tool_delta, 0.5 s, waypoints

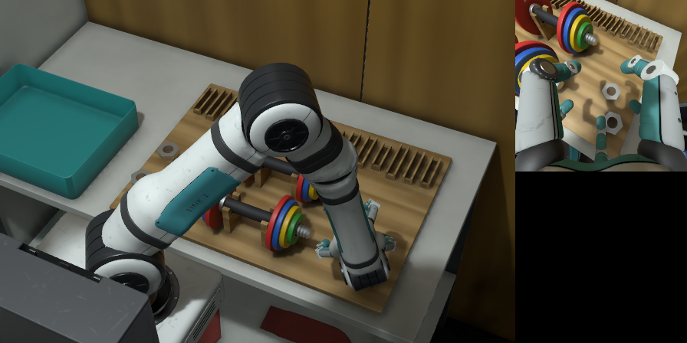R 150 1228 983, 2 61 79, 66 59 -47, 102, tips 0 -59 146, 56 -18 147, 35 48 147, -35 48 147, -56 -18 147. Base. Camera 1354, -2 73 69, 100 3 0

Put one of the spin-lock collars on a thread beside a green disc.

R515534495503523578501t500500500i501500500m500500500r499500500l499500500 B500500500
